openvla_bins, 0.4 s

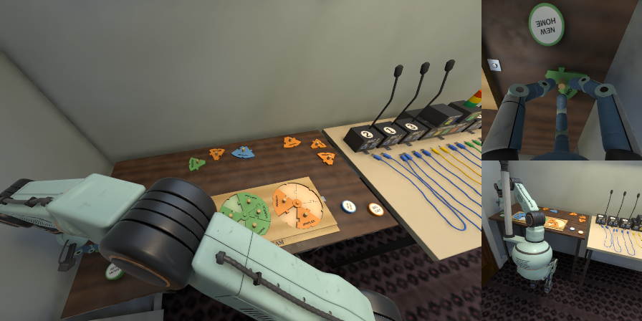R -423 247 504, 0 65 76, -98 -14 11, 25, tips 0 -20 147, 19 11 146, -17 10 147. Base. Head -13 50. Camera 1367, 0 -65 -76

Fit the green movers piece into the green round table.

128 134 134 128 128 128 17 128 133 128 125 126 128 132 126 128 128 128 128 128 128
